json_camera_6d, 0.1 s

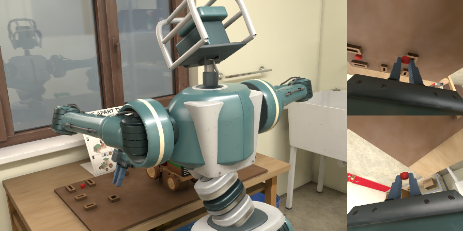R 318 122 1501, 47 87 12, 1 -15 99, 19. L -216 255 1334, -28 96 2, 59 19 -79, 19. Base. Camera 640, -4 -97 -25
{"right": {"position": [0.318, 0.122, 1.501], "rotation": [-0.880, 0.468, 0.078, 0.010, -0.146, 0.989], "gripper": 0.019}, "left": {"position": [-0.216, 0.255, 1.334], "rotation": [0.759, 0.213, 0.615, 0.586, 0.185, -0.789], "gripper": 0.019}, "base": [0.000, 0.000, 0.000]}

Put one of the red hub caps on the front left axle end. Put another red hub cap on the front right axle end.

{"right": {"position": [0.294, 0.097, 1.482], "rotation": [-0.936, 0.351, -0.022, -0.064, -0.110, 0.992], "gripper": 0.000}, "left": {"position": [-0.192, 0.255, 1.329], "rotation": [0.794, 0.056, 0.605, 0.588, 0.181, -0.789], "gripper": 0.000}, "base": [0.000, 0.000, 0.000]}
